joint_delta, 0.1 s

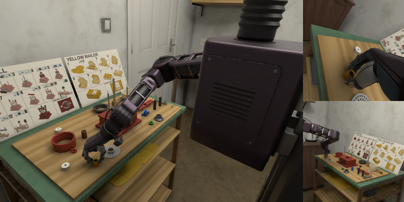R joints 76 12 -116 99 31 -46 74, 434 112 37, 0 1 -100, 71 70 0, 18, tips 13 23 105, 20 53 105, 5 55 105, -8 34 55, -18 32 50. Torso joints 709. Base. Camera -18 387 523, 55 -72 -43, -78 -62 5

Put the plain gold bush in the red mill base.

R500500500500500500500492t500505500i500495500m500496500r500500500l500500499 B500500500
